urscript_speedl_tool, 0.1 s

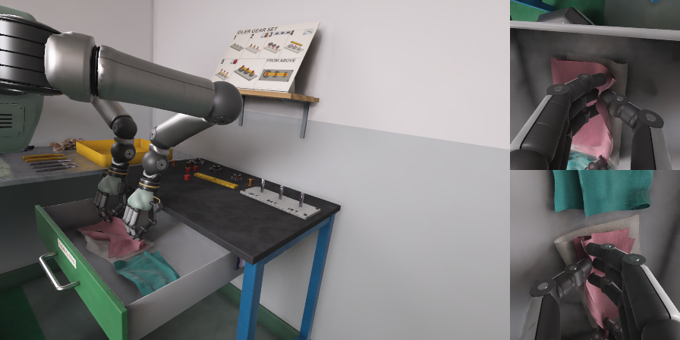R -325 440 742, -18 97 -19, -62 -26 -74, 0, tips 0 -13 143, 23 -2 144, 0 4 148, -23 -5 144. L -469 441 838, -18 97 -19, 63 26 73, 0, tips 0 16 143, 23 5 144, 0 -1 147, -23 5 144. Base. Camera 1153, 3 25 97, 99 -11 0

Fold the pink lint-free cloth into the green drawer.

speedl(in_tool([-0.007, -0.014, 0.008, 0.00, 0.00, 0.00]), a=5) # right
rq_move(255) # right
set_thumb([0.000, 0.000, 0.000]) # right
set_index([0.000, 0.000, 0.000]) # right
set_middle([0.000, 0.000, 0.000]) # right
set_ring([0.000, 0.000, 0.000]) # right
speedl(in_tool([-0.004, 0.016, 0.007, 0.00, 0.00, 0.00]), a=5) # left
rq_move(254) # left
set_thumb([0.000, 0.000, 0.000]) # left
set_index([0.000, 0.000, 0.000]) # left
set_middle([0.000, 0.000, 0.000]) # left
set_ring([0.000, 0.000, 0.000]) # left
set_base([0.000, 0.000, 0.00])
